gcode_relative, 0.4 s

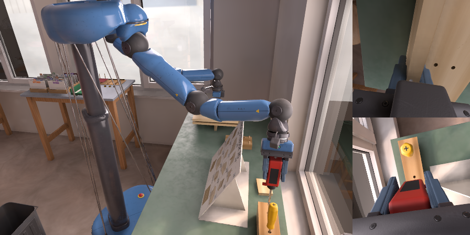R 327 -817 1058, -23 -25 -94, -75 66 1, 46. L 630 -24 926, 4 5 -100, -64 -77 -7, 19. Base. Camera -235 -1308 1648, 36 81 -46, 90 -43 -6

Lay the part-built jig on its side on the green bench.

T1 G91 G1 X-3.9 Y-4.8 Z-18.2 A-0.5 B-0.4 C1.0 S36.4
T2 G91 G1 X0.0 Y0.0 Z0.0 A0.0 B0.0 C0.0 S0.0
